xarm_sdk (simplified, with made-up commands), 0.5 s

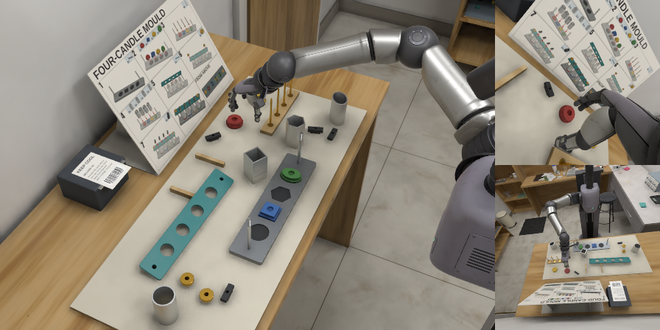R 646 -233 86, -1 0 -100, 98 -22 -1, 60, tips 13 3 105, 20 75 106, 5 76 105, -9 33 55. Base. Camera 162 777 1063, 30 -63 -72, -90 -43 0
arm.set_servo_cartesian([646.2, -232.7, 86.3, -179.4, -0.1, 77.4])
arm.set_gripper_position(632)
arm.move_thumb(12.7, 3.1, 104.6)
arm.move_index(19.5, 75.5, 105.8)
arm.move_middle(5.4, 75.6, 105.4)
arm.move_ring(-8.5, 33.4, 55.2)
base.move(0.0, 0.0, 0.0)

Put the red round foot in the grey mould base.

arm.set_servo_cartesian([690.8, -259.2, 53.0, -180.1, 0.0, 74.9])
arm.move_thumb(12.9, 3.2, 104.6)
arm.move_index(19.5, 75.4, 105.9)
arm.move_ring(-8.6, 33.8, 54.7)
base.move(-0.1, -0.1, 0.0)
